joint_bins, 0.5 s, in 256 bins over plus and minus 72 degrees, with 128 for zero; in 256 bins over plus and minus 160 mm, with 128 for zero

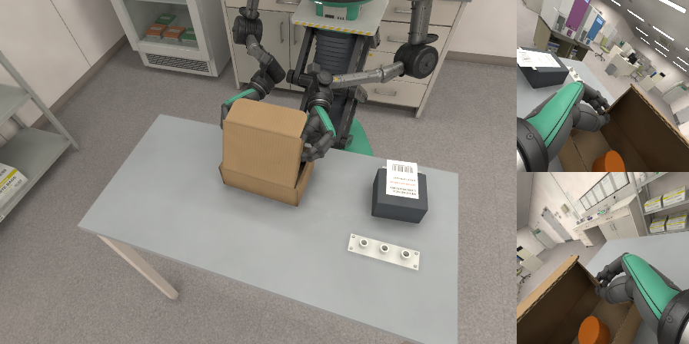R joints 17 17 -38 108 -43 -65 139, 574 -95 126, 84 37 -39, 41 -91 2, 1, tips 15 37 125, 26 55 127, 6 52 126, -10 43 56, -22 42 51. L joints 16 16 -40 105 -52 -65 150, 571 94 127, 90 -34 -29, -36 -93 -1, 3, tips 14 -38 124, 24 -57 126, 4 -55 127, -10 -43 56, -22 -42 51. Torso joints 247. Base. Camera 1054 270 747, -50 -33 -80, -43 90 -9

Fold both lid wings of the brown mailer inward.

125 131 130 130 128 131 130 0 129 128 128 127 127 127 128 128 128 128 128 128 128 128 128 125 131 129 130 127 131 131 0 128 128 128 128 130 127 128 129 128 128 128 128 128 128 128 128 128 128 128
